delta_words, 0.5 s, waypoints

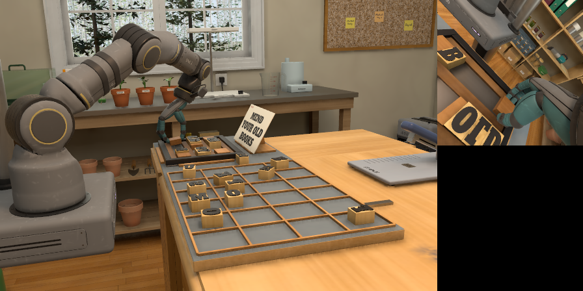R -139 250 1156, 13 99 2, -96 13 -23, 29, tips 13 19 104, 18 60 105, 3 61 105. Base. Camera 297, -1 23 97, 100 4 0

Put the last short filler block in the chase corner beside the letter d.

R right 1 down 4 away 3 tipnear 1 tipleft 6 close 15t501512497i500492498m500495498
